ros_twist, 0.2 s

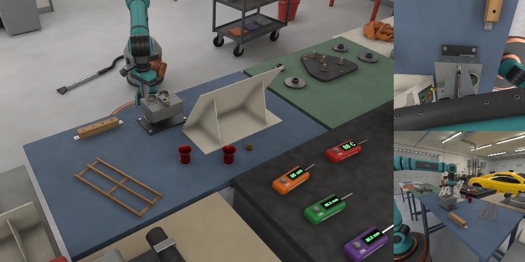R 562 -10 168, 0 -1 -100, -77 -64 0, 8. Base. Camera 1912 -6 1030, -77 12 -62, 16 99 0

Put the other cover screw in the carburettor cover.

twist: {linear: {x: 0.001, y: 0.008, z: -0.009}, angular: {x: 0.00, y: 0.00, z: 0.05}}
gripper: {position: 0.000}
cmd_vel: {linear: {x: 0.000, y: 0.000}, angular: {z: 0.00}}
